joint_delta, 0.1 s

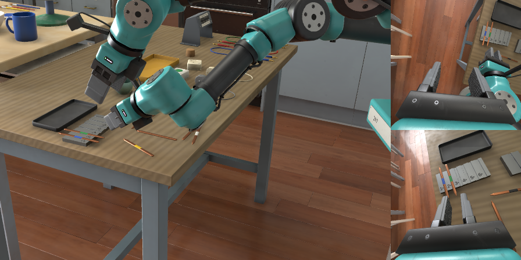R joints -24 81 53 -86 56 -70, 888 72 870, 67 -42 -61, -53 -85 -1, 22. L joints -5 54 53 -13 49 166, 877 250 1024, 43 -17 -89, -35 -94 1, 60. Camera 711 1123 1370, -1 -90 -44, -100 0 4

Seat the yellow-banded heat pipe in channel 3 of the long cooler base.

R465482558563561563500 L500500500500500500500
